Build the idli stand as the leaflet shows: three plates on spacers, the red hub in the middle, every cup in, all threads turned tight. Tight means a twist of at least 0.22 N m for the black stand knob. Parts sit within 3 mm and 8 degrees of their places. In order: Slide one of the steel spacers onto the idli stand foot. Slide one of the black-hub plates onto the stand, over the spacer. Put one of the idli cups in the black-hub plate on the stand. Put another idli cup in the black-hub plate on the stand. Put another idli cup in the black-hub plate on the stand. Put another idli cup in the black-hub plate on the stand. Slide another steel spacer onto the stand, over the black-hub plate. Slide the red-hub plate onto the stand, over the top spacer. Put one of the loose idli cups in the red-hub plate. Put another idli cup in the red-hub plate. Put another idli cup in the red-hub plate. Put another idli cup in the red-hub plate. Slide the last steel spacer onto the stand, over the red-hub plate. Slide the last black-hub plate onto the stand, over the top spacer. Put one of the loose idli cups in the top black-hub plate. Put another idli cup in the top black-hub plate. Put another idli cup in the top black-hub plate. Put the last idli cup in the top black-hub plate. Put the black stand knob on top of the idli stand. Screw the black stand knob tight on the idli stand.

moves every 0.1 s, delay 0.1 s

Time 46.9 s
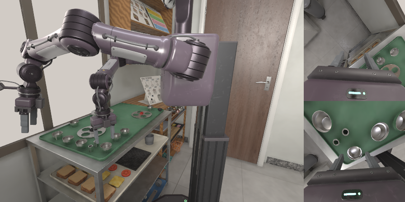C516 R441599422499600501579500561068e450500488 L379567388483598495471500596064e455485356

R502505500499501500500
hold
hold
R501499500
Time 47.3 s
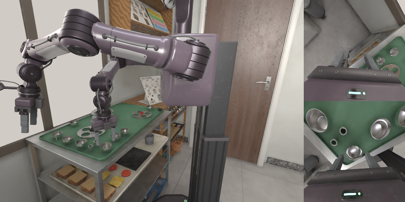C516 R442602421500600500581500559068e450502488 L379567388483598495471500596064e455485356

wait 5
L501500501
hold
hold
hold
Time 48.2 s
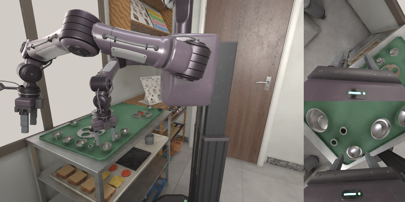C516 R441601421500600500581500559068e450502488 L379567388483598495470500596064e455485357

R501507500
R501514500
R501514500
R501509500500501500481
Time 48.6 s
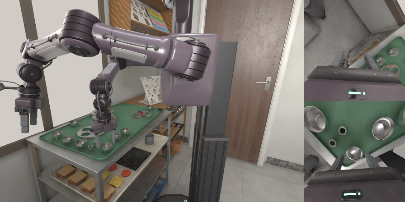C516 R441605421500600500581500559068e450504487 L379567388483598495471500596064e455485357

R501504501
R501501501
hold
hold
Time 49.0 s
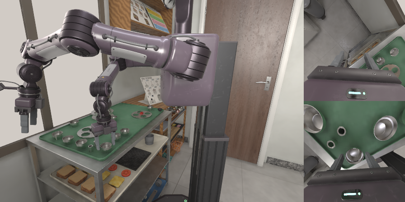C516 R441607421500600500581500559061e450505487 L379567388483598495471500596064e455485357

hold
R501498500
R500491501
R499481505500503500500
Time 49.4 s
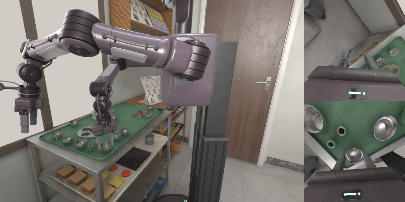C516 R441607421500600500581500559054e450505487 L379567388483598495471500596064e455485357

R493473518500511500500
R487470530500518500500e504477529 Le498503505
R481475541500525500500e507474535
R477482548500529500500e510485539 L502499501
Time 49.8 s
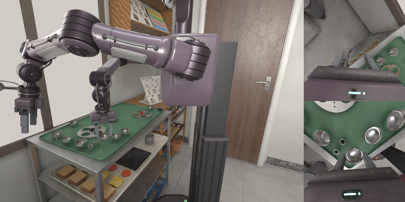C516 R437595431500600500591500541054e451498495 L379567388483599495471500596064e455485357

R475488550500531500500e512495540
R473491550500531500500
R472494550501531500500
R470495550501531500500
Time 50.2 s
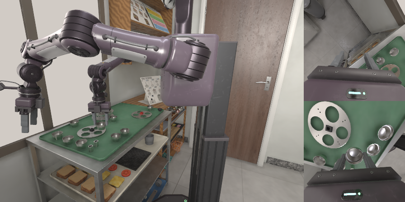C516 R427591450500600499600500501054e457494513 L379567388483598495471500596064e455485357

R470495550500530500500
R470495549500530500500e509496515
R470495550501530500500e506491508
R469495549501530501500e504495505
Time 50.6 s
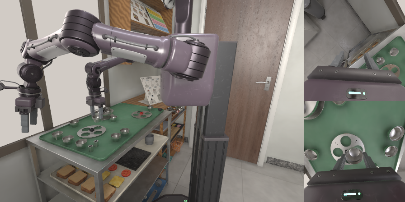C516 R413589476500600500586499450054e463494523 L379567389483598495471500596064e455485357

R469495549500530501500
R470494550500530500500
R471495550501530500500
R472496550501530500500
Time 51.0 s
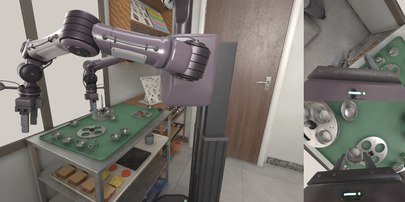C516 R401587496500600499559499420054e465494526 L379567388483598495471500596064e455485357

R476497550501530501500
R480497550501531501500
R487499550501531500500
R494501549501530501500
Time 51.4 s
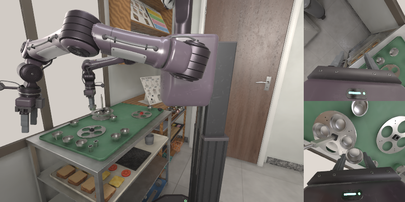C516 R390586519500600500516500401054e462497522 L379567389483598495471500596064e455485356

R501503545501528501500e491513485
R505505538500524500500e490514480
R505506526500517500500e491514480
R504507514501510501500e492516485
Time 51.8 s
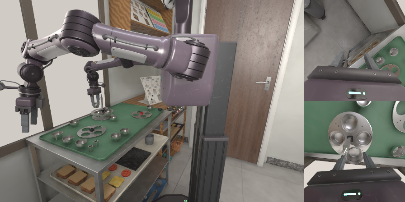C516 R389589541501600499471499404054e459502517 L379567389483598495471500596064e455485356

R504506506501505501500e496513489
R505504501
R505501498
hold
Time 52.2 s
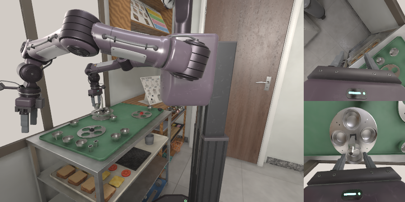C516 R389592544500600500465500406054e457506513 L379567388483598495471500596064e455485356

hold
hold
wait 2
R506505497
R506512496
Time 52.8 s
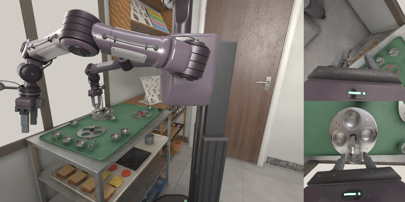C516 R389592544500600500465500406054e457507513 L379567388483598495471500596064e455485356

R506516496
R505517497
R504513498
R504507498501500500510
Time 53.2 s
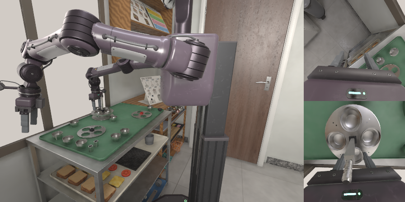C516 R389599543500600500465500406054e457511512 L379567389483598495471500596064e455485356

R504502498
hold
hold
hold
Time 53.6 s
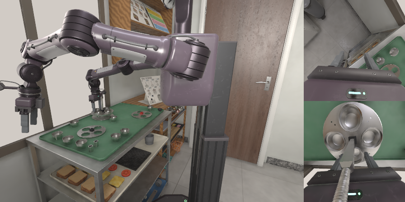C516 R389601543500600500465501406063e457513511 L379567388483598495471500596064e455485356

hold
R505496497
R504489495
R504481491499499500500e500486507
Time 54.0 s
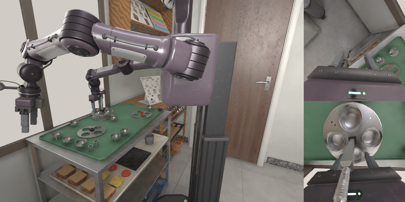C516 R389601543500600500464501407064e457513511 L379567388483598495471500596064e455485356

R503477476499497498500e500478505
R501478459499495497472e496481495
R504485446499494495500
R508493440498494493500
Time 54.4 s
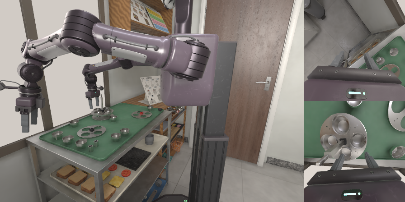C516 R388592531503600499470500405064e457504514 L379567389483598495471500596064e455485356

R517500441498496492500
R527503443498498490500e495494489
R533504446497499490500e496491492
R536504447497499490500e496494490
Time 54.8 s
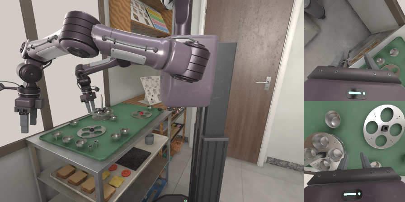C516 R394593505517599497475501403036e455500509 L379567388483598495471500596064e455486357

R534504447498500491500e495496486
R533505445498499492500e495500485
R530503445498498493500e495499480
R529503445498498493500e493500476
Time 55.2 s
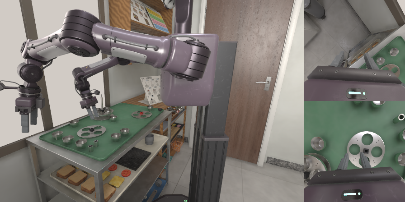C516 R406594484528596494476500403036e454497506 L379567388483598495471500596064e455485357

R527502445498498493500
R526501444498498493500
R525501444499498493500e495504459
R523501445499497493500e495505454
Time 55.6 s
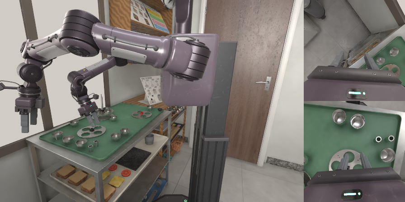C516 R418596456539592492480500402036e451498496 L379567388483598495471500596064e455485357

R521501449499497493500e497510454
R519504456499498494500e501512457
R513506470499499496500
R508507483499499498500
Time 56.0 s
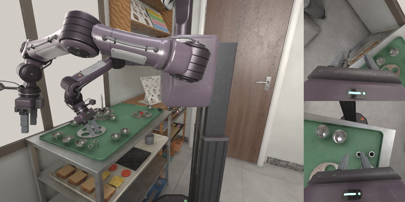C516 R425597435548587493484501401036e450501479 L379567388483598495471500596064e455485357

R506507493
R503504499
R502502501
hold
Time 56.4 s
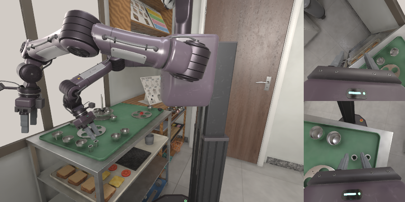C516 R426600432549587493485501401036e450504473 L379567388483598495471500596064e455485357

hold
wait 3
R503499503
hold
hold
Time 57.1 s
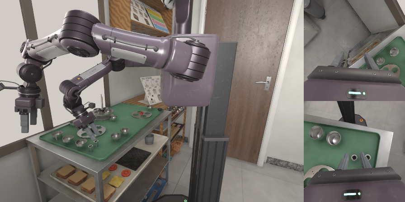C516 R427600432549587493485501401036e450504474 L379567388483598495471500596064e455485357

hold
R502506501
R502514502
R502518502
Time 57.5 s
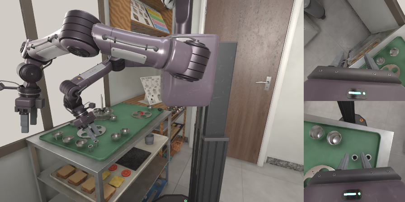C516 R427601432549587493485500401036e450504474 L379567388483598495471500596064e455485357

R501518501
R502514500
R502508501499500500477
R503503501
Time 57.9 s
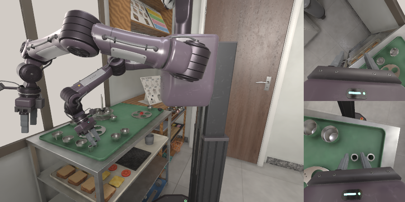C516 R426609432550587493485501401036e451510470 L379567388483598495471500596064e455485357

hold
hold
R502499501
hold
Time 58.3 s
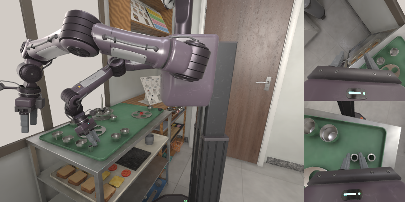C516 R427610432550587492485500401022e451511471 L379567388483598495471500596064e455485357

R502498501
R503490503500499500500
R502481506500497500500
R499474517500488500500
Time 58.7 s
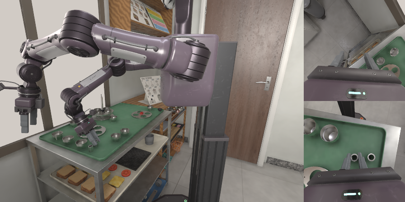C516 R427609433550586492485500401022e451510471 L379567388483599495471500596064e455485357

R498471528500479500500
R496473535500474500500e501468488
R495479540501471500500e504469485
R493482542501470500500e504481488
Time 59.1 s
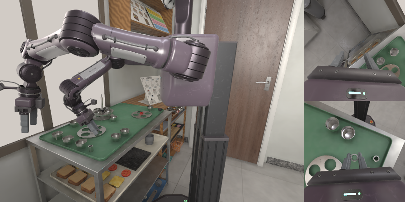C516 R425599441549587503508499400022e450498471 L379567388483599495471500596064e455485357

R493483542501469500500e502490496
R493483542501469500500e501488503
R492484541500469500500e501484509
R492484540500469500500e501483512
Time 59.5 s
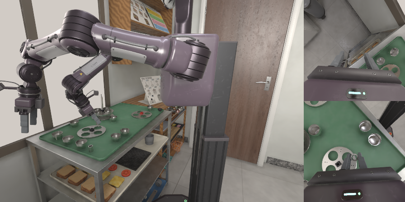C516 R421590461541587528557500418022e451488471 L379567388483599495471500596064e455485357

R491483540500470500500e502481515
R490484539500470500500e504480519
R490484538500469500500e506479523
R490484538500469500500e507481527
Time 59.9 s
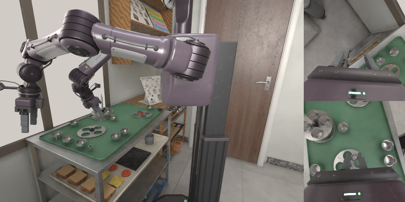C516 R417583479524587544588500452022e453478480 L379567388483598495471500596064e455485357

R490484537501470500500e509483531
R490484537500470500500e511485536
R490483537500469500500e515486541
R489483537500469501500e518490546
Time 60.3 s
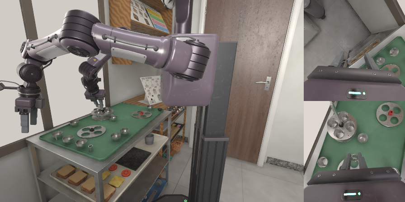C516 R412576496502587550600499497022e458469495 L379567388483599495471500596064e455485357

R489483537500470501500e522495551
R489481541500472500500e528501555
R489480544500474500500e533508556
R490481543500481500500e531516550
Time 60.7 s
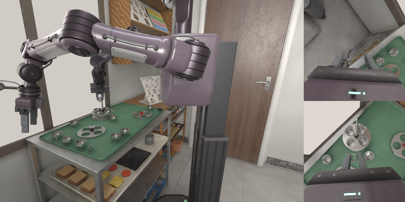C516 R407569513479587545591500542022e470466518 L379567388483598495471500596064e455485357

R491482538500490500500e523521538
R494486528501496500500e514519524
R497491517501498500500e506514513
R499495509e502509506
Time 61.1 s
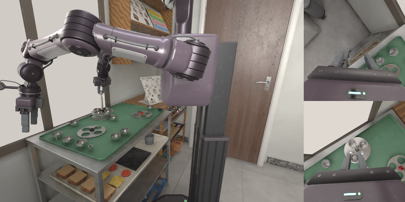C516 R404562529471587540582501558022e483473537 L379567389483598495471500596064e455485357

R500496504e499506502
hold
R502498500
hold
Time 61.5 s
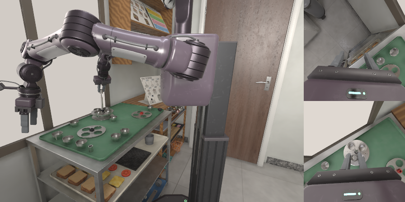C516 R403561533471587540581500559022e484476539 L379567388483598495471500596064e455485357

R501499499
hold
hold
hold
hold
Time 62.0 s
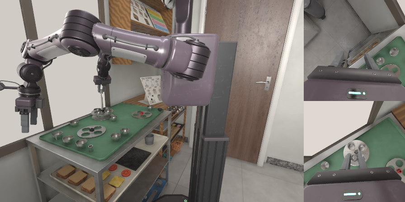C516 R403561533471587540581500559022e484476539 L379567388483598495471500596064e455485357

hold
R501498497
hold
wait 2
R498499507e498506501
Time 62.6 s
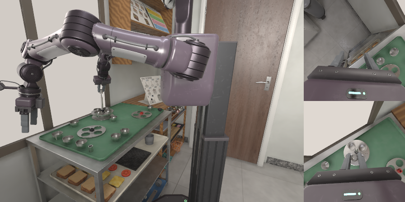C516 R403561533471587540581500559022e484476539 L379567388483598495471500596064e455485357

R496500515e499512504
R496506516e499512504
R497511513e497511502
R499513506e495513501
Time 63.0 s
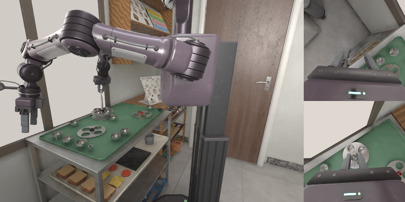C516 R401562538471587540581500559022e485479541 L379567389483598495471500596064e455485357

R500513501
R502514499
R502515499e494511499
R502521499e493515499
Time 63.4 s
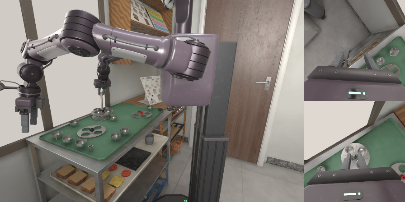C516 R400568540471587540581500559022e484484542 L379567389483598495471500596064e455485357

R503531497e493519499
R502538497e491521497
R503541497e489520495
R503534497e489518495
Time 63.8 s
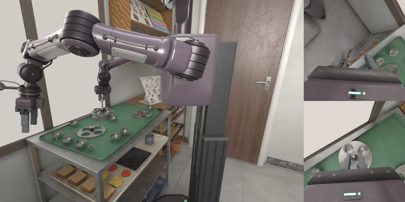C516 R400581540470586541581500559022e482491542 L379567389483598495471500596064e455485357

R503524497e494516497
R503515497
R503509497499500500512
R502503497
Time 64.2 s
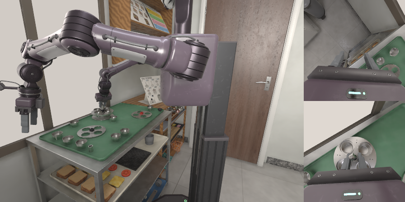C516 R400593540470586541581500559022e480498541 L379567389483598495471500596064e455485356

hold
hold
hold
hold
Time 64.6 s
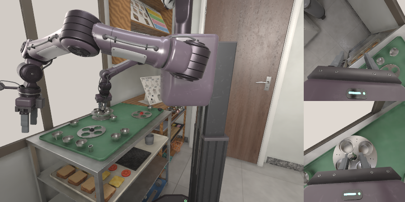C516 R400595540470587540581500559031e480498541 L379567388483598495471500596064e455485356

R501498499
R502491498
R505483496
R512475488
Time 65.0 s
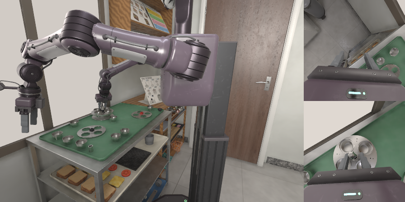C516 R401593539470587540581500559034e481498542 L379567388483598495471500596064e455485357

R520471482500499500500
R527469485
R530470495
R525476513501501499500
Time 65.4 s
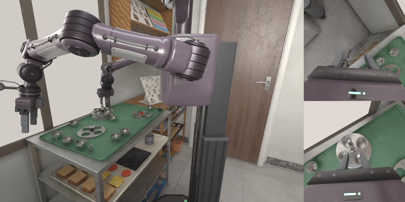C516 R408582534470587540580501560034e487494545 L379567388483598495471500596064e455485357

R518484529
R509492536
R502498534
R499499524
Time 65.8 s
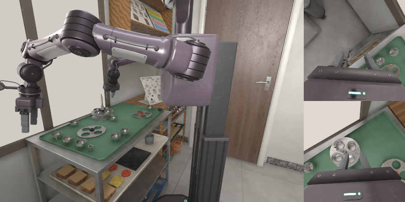C516 R416574544471587540581500559034e499495551 L379567389483598495471500596064e455485357

R499499514
R500499508
R500499504
R501499501
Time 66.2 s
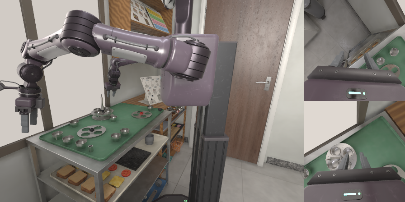C516 R415575552471587540581500559034e502497552 L379567388483599495471500596064e455485357

R501499500
hold
hold
hold
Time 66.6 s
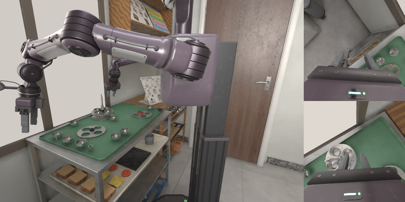C516 R415575553471587541581500559034e502497552 L379567389483598495471500596064e455485357

B500499493
B499497479
B498494464
B497492452
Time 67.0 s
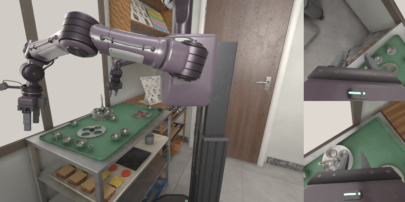C516 R421574558473587542583499555034e506497554 L377567396483599496475499597064e453485360

B496491442
B495490435
B495489430
B496489428
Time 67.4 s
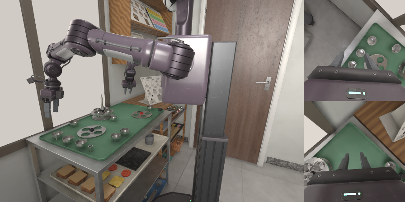C516 R449575583481587546592500539034e530497562 L377567432483598499493500600064e445485380

B496489429
B496490434
B496491443
B497493453
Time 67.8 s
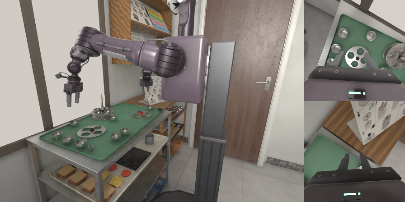C516 R482575603490587549598500521034e562497567 L383567467483599502511500599064e440485407

B498495465
B499497479
B500498491
B500498490
